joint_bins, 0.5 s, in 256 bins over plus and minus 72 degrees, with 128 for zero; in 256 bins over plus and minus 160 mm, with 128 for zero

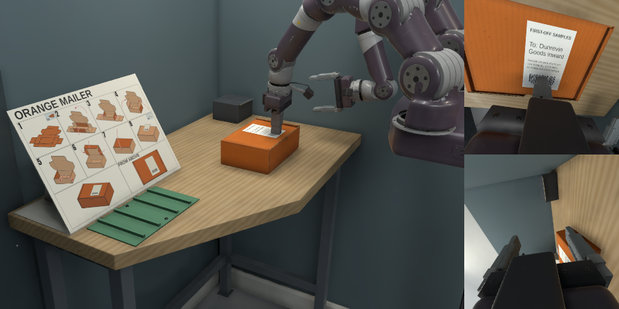R joints 10 37 45 123 -12 -103 85, 452 -214 162, 98 3 -20, -20 -1 -98, 94. L joints -24 43 23 75 5 34 21, 499 -18 87, 6 -8 -99, 1 -100 8, 0. Torso joints 789. Base. Camera -65 1253 582, 45 -80 -39, -87 -50 1

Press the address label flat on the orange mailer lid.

128 128 128 128 128 127 128 255 135 112 127 139 125 137 124 122 128 128 128 128
